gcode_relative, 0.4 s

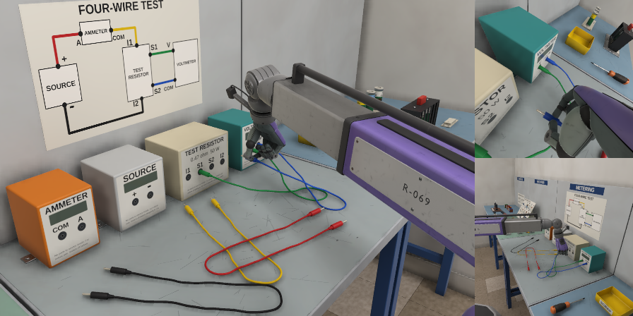R 554 -548 82, 31 27 -91, -37 -85 -37, 0, tips 18 37 105, 20 55 103, 7 32 70, -8 29 65, -17 31 57. Base. Camera 304 426 532, 26 -88 -40, -96 -28 0

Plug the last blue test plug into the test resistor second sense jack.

G91 G1 X32.6 Y28.5 Z-25.2 A2.1 B-1.3 C0.4 S0.0
